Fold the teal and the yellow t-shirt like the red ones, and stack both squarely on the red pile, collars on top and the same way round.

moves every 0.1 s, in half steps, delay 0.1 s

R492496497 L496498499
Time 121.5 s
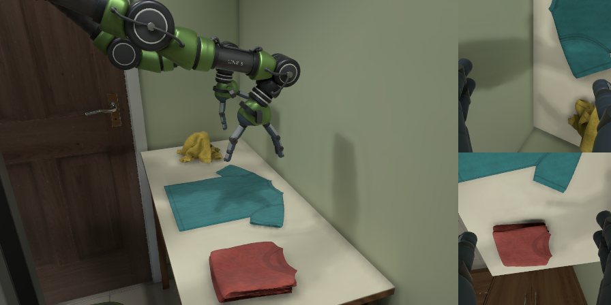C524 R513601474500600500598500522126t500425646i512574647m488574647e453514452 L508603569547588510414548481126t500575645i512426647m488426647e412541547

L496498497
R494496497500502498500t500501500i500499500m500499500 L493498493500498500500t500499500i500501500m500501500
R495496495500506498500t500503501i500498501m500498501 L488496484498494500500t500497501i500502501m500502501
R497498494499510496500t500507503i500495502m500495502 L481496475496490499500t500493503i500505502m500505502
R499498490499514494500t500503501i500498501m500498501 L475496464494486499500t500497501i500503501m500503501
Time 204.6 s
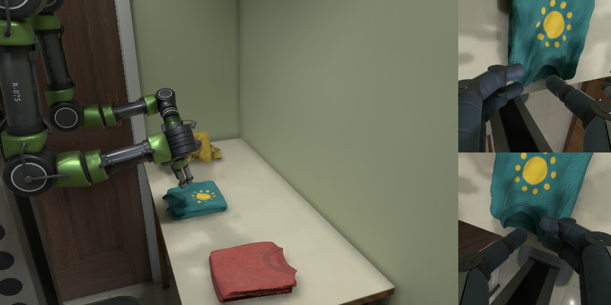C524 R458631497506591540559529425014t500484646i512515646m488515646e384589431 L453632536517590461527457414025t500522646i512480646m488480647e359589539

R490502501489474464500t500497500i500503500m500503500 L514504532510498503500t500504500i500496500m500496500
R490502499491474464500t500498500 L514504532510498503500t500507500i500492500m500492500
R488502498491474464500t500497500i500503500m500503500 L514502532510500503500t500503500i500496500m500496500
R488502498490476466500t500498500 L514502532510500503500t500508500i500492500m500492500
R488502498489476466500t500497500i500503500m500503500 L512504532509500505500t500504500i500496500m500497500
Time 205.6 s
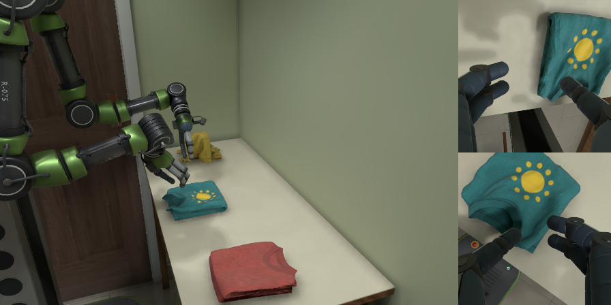C524 R455633497540585535586479453029t500477646i512522646m488522646e375586422 L459634551512596474529471409058t500538646i512463646m488463647e370589544

R490504499489476464500t500497500i500503500m500503500 L514504532510500503500t500504500i500496500m500496500
R488504496489476464500 L514504532510500503500t500509500i500492500m500492500
R490504497489474464500t500497500i500503500m500503500 L514504532510498503500t500504500i500496500m500496500
R488504496491474464500 L514504532509498505500t500508500i500491500m500492500
R488504498491474464500t500497500i500503500m500503500 L514504532509500505500t500504500i500496500m500496500
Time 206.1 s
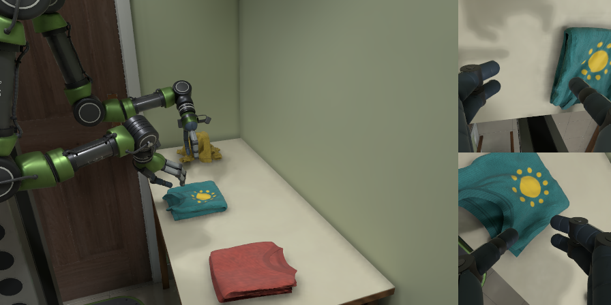C524 R453634496555575537584453472036t500473646i512526647m488526647e371584415 L463636558509598480530478407078t500548646i512454647m488453647e375588547

R488504498491476464500 L514504532510500503500t500508500i500492500m500491500
R490504497489476466500t500497500i500503500m500503500 L512504532510500503500t500504500i500496500m500495500
R490504497489476466500 L514504532510500503500t500508500i500491500m500492500
R490504497489476464500t500497500i500503500m500503500 L513504534510500503500t500505500i500495500m500495500
R488504498491476464500 L514504532510500503500t500508500i500492500m500492500
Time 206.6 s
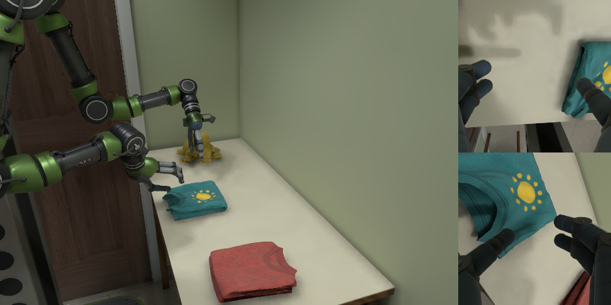C524 R452634496565562543572431491044t500469646i512530647m488529647e370581407 L466637566506599487531486406096t500557646i512444647m488444647e380587550

R490504497491474464500t500497500i500503500m500503500 L514504532510500503500i500495500m500495500
R490504497490474466500 L512504532510500503500t500508500i500492500m500493500
R490504497489476466500t500498500i500503500m500503500 L514504532510500503500i500495500
R490504497490478466500 L512504530508500503500t500506500i500494500m500493500
R492504497490480468500t500498500i500502500m500502500 L510502528508500503500t500505500i500495500
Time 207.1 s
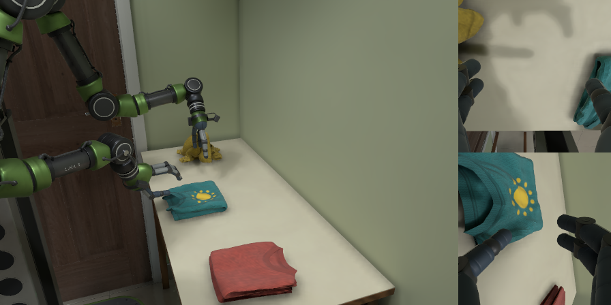C524 R450635496571548552551415509050t500466646i512533647m488533647e370579400 L469638573503600494531493405117t500568646i512433647m488434647e385585553

R492504497492482473500m500502500 L509502523506500503500i500496500m500496500
R492502499493484479500t500498500i500502500 L507502519506500503500t500503500i500496500m500497500
R494502499494488483500 L508500517i500498500
R496500499496490485500 L504500513504498501500t500502500m500498500
R496500497497492490500 L503500508504498501500
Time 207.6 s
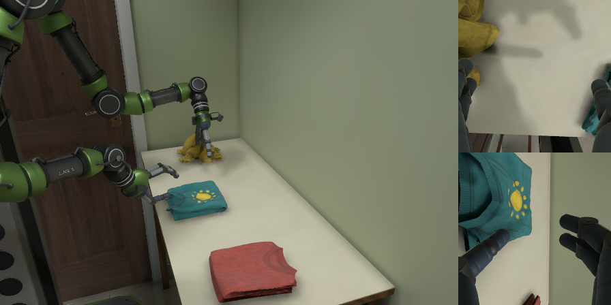C524 R449636496571538559532407520055t500463646i512535647m488535647e371577395 L471639579501600498532498405126t500574646i512426647m488427647e389583555

hold
L500500502
R498500500500500498500
hold
hold
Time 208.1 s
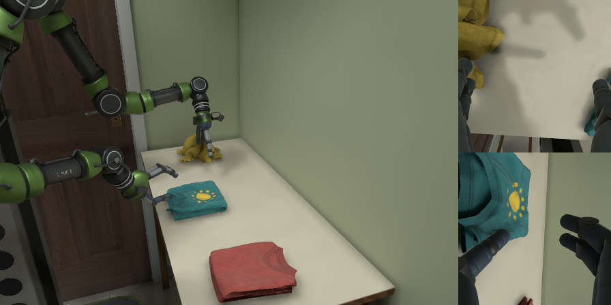C524 R448636496571535561527406522055t500463646i512536647m488535647e371576394 L472639580500600500532500405126t500575646i512426647m488426647e390583556

L498498500
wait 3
R496500497
hold
hold
R498498500
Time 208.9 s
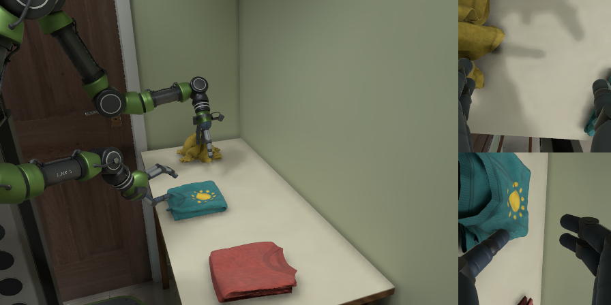C524 R448636495571534561526406522055t500463646i512536647m488535647e371576394 L472639580500600500532500405126t500575646i512426647m488426647e390583556

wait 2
B499498500
B494490500
B488479500
B481468500
B476459500
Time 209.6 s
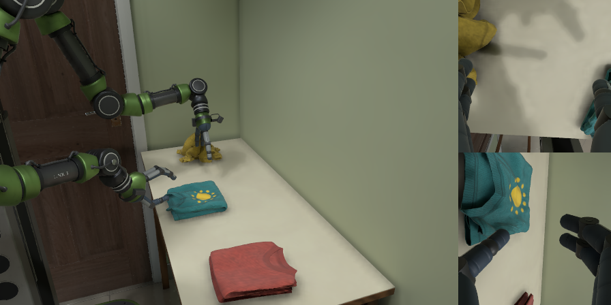C524 R447636490571535561526406523055t500463646i512536647m488535647e370576389 L471640575500600499532499405126t500575646i512426647m488426647e389583551

B471451500
B469447500
B467445500
B467445500
B469447500
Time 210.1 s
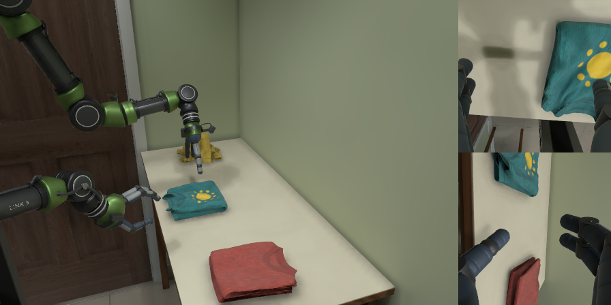C524 R440636458571534561526406522055t500463646i512536647m488535647e364576360 L464639542500600500532500405126t500575646i512426647m488426647e382583522

B472451500
B475458500
B480466500
B486476500
B493487500
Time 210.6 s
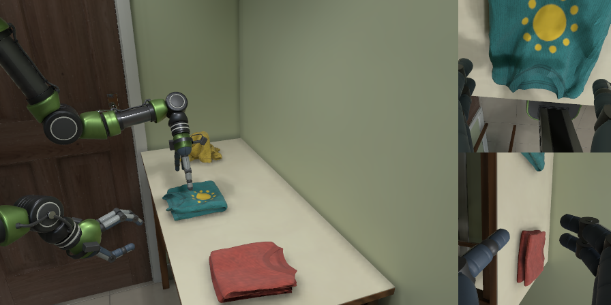C524 R435636431571534561526406522055t500463646i512536647m488535647e358576332 L458639516500600500532500405126t500575646i512426647m488426647e377583494

hold
hold
hold
hold
hold
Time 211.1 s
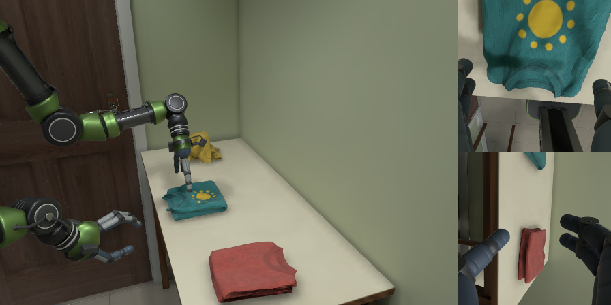C524 R435636431571535561526406523055t500463646i512536647m488535647e358576329 L458640516500600500532500405126t500575646i512426647m488426647e376583491

hold
hold
hold
hold
hold
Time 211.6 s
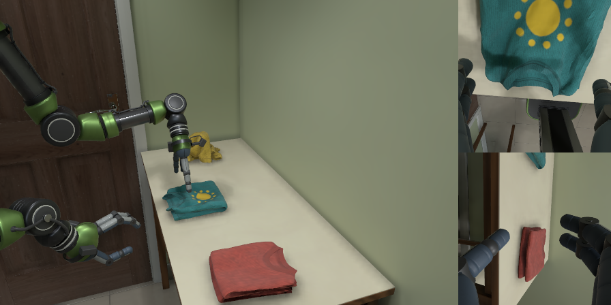C524 R435636430571534561526406522055t500463646i512536647m488535647e357576328 L458639514500600500532500405126t500575646i512426647m488426647e376583490

hold
hold
L498506498t500499500i500501500m500501500
L500518498t500498500
L502532498t500495501i500503501m500504501
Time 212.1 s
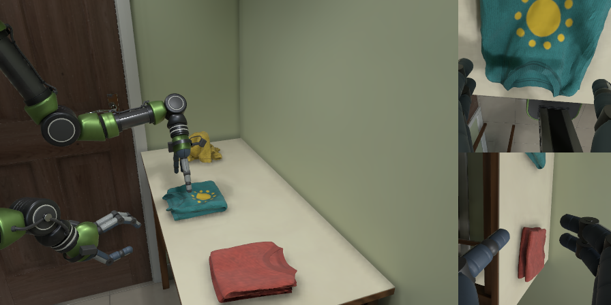C524 R434636430571534561526406522055t500463646i512536647m488535647e357576328 L458640515500600500532500405126t500575646i512427647m488426647e376583490

L503542496t500498500i500502500m500503500
L503546496t500497501i500504501m500503501
L503548494t500490503i500509502m500508502
L503548496t500499500i500501500m500499500
L503548496t500494501i500505501m500505501
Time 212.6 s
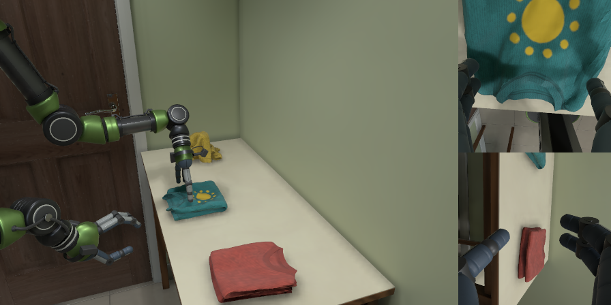C524 R435636430571534561526406522055t500463646i512536647m488535647e357576328 L459649514500600500532500405116t500566648i512434648m488433649e377583491

L501540496t500504497i500498498m500498498
L501530496t500498500i500502500m500502500
L500518498t500488502i500509502m500508502
Lt500484503i500512502m500511502
Lt500490501i500508501m500508501
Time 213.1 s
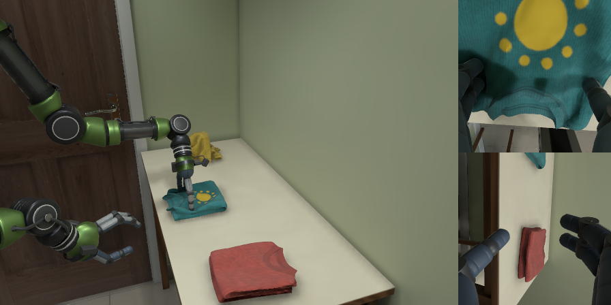C524 R435636430571534561526406522055t500463646i512536647m488535647e357576328 L460657513500600500532500405105t500560649i512439649m488437649e379582491

Lt500499499m500503499
Lt500504499i500499499m500499499
Lt500505498i500497498m500497498
Lt500505498i500496498m500496498
Lt500505498
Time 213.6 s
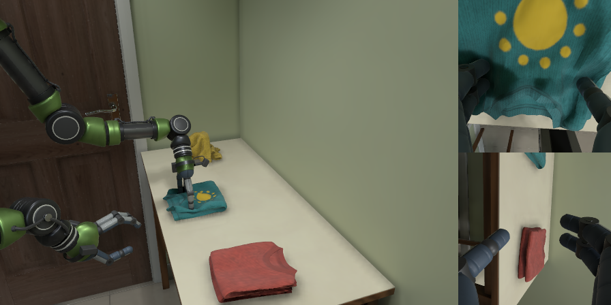C524 R435636430571534561526406522055t500463646i512536647m488535647e357576328 L460657513500600500532500405099t500558648i512443648m488441648e379582491

L498500500t500503499
L498502500
hold
L498502500t500501500
L498502500
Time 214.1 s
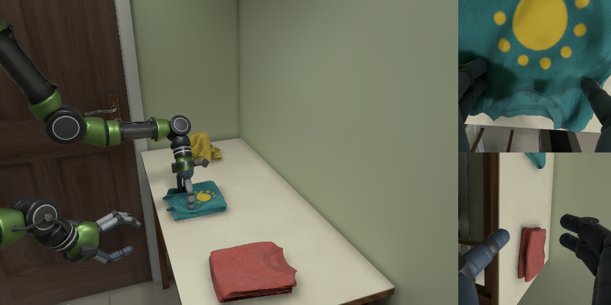C524 R435636430571534561526406522055t500463646i512536647m488535647e357576328 L460658513500600500532500405105t500561646i512440647m488438647e379582491

L498504500m500499500
hold
hold
Li500499500
Lt500501499
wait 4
L498500498500502500500
